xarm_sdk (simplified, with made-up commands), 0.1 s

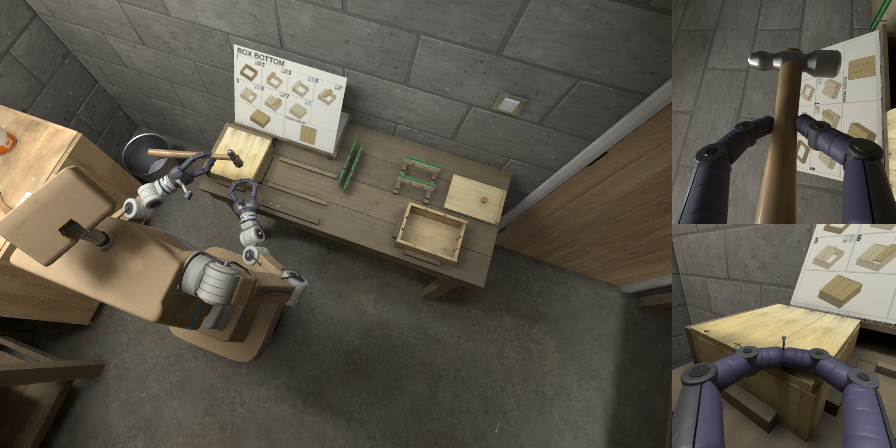R 425 -68 82, 82 57 0, 57 -82 0, 0, tips 0 -7 130, 0 5 131. L 399 -15 263, 78 -60 18, 11 -15 -98, 15, tips 0 18 145, 0 -14 146. Base. Camera -16 -629 1385, 29 12 -95, 35 -94 -1
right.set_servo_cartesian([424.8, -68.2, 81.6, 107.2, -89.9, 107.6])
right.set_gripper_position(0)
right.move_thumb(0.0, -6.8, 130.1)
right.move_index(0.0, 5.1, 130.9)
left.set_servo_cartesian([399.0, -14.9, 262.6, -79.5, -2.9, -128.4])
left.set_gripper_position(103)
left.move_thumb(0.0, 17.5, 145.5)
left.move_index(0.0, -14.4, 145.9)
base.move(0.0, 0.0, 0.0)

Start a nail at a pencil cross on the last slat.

right.set_servo_cartesian([424.7, -68.1, 81.4, 102.9, -89.8, 111.9])
right.move_thumb(0.0, -3.9, 128.3)
right.move_index(0.0, 0.5, 128.1)
left.set_servo_cartesian([396.6, -11.9, 267.0, -79.8, -2.1, -128.0])
left.set_gripper_position(1)
left.move_thumb(0.0, -11.0, 130.5)
left.move_index(0.0, 23.3, 122.0)
base.move(0.1, 0.1, 0.0)
